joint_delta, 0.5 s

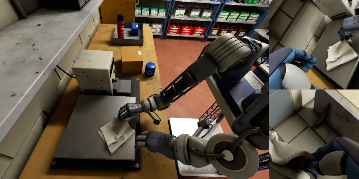R joints -38 69 -16 93 13 -67 10, 838 165 93, 74 26 -62, 59 20 78, 0, tips 13 35 105, 18 45 106, 4 42 105, -11 38 102. L joints 21 33 -13 105 -96 -42 62, 725 320 213, 17 -6 -98, -92 34 -18, 60, tips 13 -3 105, 18 -76 105, 3 -75 105, -11 -76 102. Torso joints 669. Camera 794 441 618, -3 -66 -75, -100 -2 5

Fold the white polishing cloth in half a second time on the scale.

R513515496479460496518500t506543471i496471484m501488493r500500500 L500500500500500500499499t500500500i500500500m500500500r500500500
